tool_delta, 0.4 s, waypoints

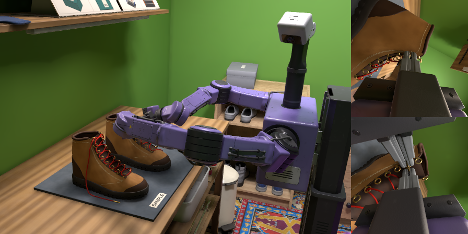R -151 493 1291, -84 36 40, -25 -91 32, 3. L -176 489 1260, -16 36 92, -25 -92 32, 3. Base. Camera 671, 1 34 94, 100 -4 0

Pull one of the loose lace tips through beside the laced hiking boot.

R500500500500500500515 L499499500500500500497 B500500499
